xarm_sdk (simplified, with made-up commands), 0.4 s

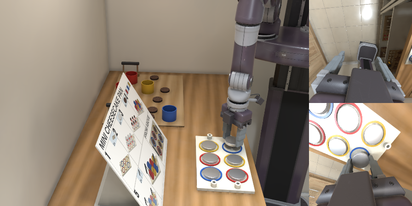R 384 -218 908, -1 0 -100, -60 -80 0, 50. L 442 213 1093, 0 0 -100, 0 -100 0, 94. Base. Camera 1437 -149 1594, -84 -28 -47, -32 95 0
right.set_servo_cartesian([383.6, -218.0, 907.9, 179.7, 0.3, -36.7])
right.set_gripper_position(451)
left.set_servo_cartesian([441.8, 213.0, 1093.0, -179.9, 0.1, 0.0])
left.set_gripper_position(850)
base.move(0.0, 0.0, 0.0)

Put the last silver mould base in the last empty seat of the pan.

right.set_servo_cartesian([386.8, -216.0, 899.4, 180.0, 0.2, -36.6])
right.set_gripper_position(398)
left.set_servo_cartesian([441.6, 212.5, 1093.1, -180.0, 0.1, 0.0])
base.move(-0.1, 0.1, 0.0)
